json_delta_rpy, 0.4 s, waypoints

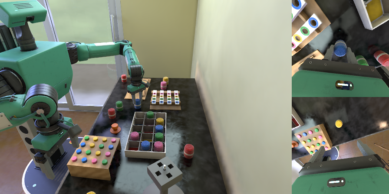R 509 -415 241, 0 0 -100, 0 -100 0, 110. L 523 233 54, 0 -1 -100, -58 -82 0, 43. Base. Camera 873 -715 684, -25 82 -51, 96 28 -4

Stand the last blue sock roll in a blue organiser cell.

{"right": {"position": {"x": 0.1, "y": 0.1, "z": 0.0}}, "left": {"position": {"x": 0.3, "y": 0.9, "z": 12.1}, "rotation": {"roll": 0.1, "pitch": 0.2, "yaw": 0.0}, "grip": 0.34}}
